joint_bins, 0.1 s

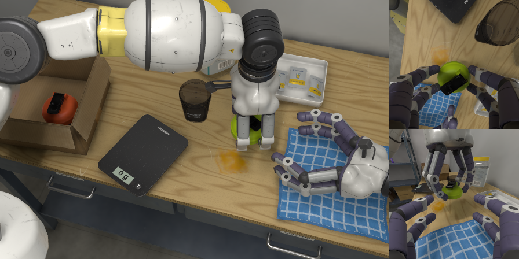R joints 104 40 -115 76 5 61 173, 807 -113 99, -9 97 -24, 100 9 0, 114, tips 29 -70 234, 29 69 234, -29 69 234, -29 -70 234. L joints 127 2 -125 65 -43 81 88, 786 12 103, 1 0 -100, 76 65 1, 78, tips 30 51 234, 29 -52 234, -29 -51 234, -29 51 234. Torso joints 445. Camera 238 -281 1100, 38 34 -86, 62 -78 -3

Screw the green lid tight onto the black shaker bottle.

131 123 121 130 136 123 123 145 128 128 128 128 128 128 128 128 128 128 128 128 132 130 126 129 130 129 139 80 128 128 128 128 128 128 128 128 128 128 128 128 128
